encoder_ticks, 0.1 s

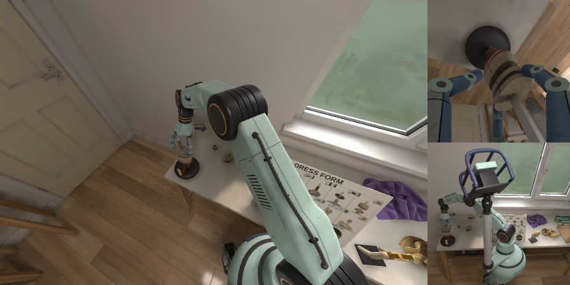R joints -25 49 68 14 69 -129, 498 308 187, -27 17 -95, -80 51 32, 71, tips 0 -36 147, 43 23 150, -41 22 151. Torso joints 304. Base. Camera 45 202 790, 61 -6 -79, -10 -99 0
1766,2610,2820,2208,2829,577,71,0,-36,147,43,23,150,-41,22,151,304,0,0,2048

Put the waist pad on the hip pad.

1768,2624,2824,2213,2811,570,56,0,-36,147,36,21,149,-34,20,150,304,0,0,2048
